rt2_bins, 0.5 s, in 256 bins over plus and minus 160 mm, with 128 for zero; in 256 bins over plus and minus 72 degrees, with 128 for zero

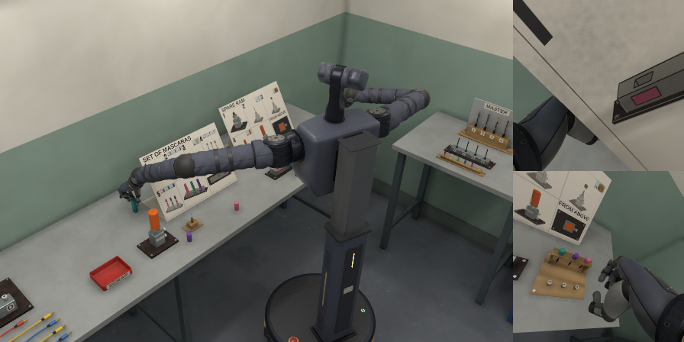R 538 -361 173, 0 0 -100, 100 0 0, 11, tips 18 29 106, 18 65 108, 6 43 74, -10 40 66, -22 39 60. L 509 690 64, 0 -1 -100, -93 -37 0, 33, tips 14 -23 124, 24 -70 125, 6 -71 125, -10 -40 66, -22 -39 59. Base. Camera -1287 996 1494, 72 -36 -59, -45 -89 0

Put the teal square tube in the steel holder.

0 128 128 128 128 128 128 227 128 128 128 128 128 128 128 128 128 128 128 128 128 128 128 128 128 126 128 128 128 207 129 120 128 128 135 128 128 136 128 128 128 128 128 128 128 128 128 128
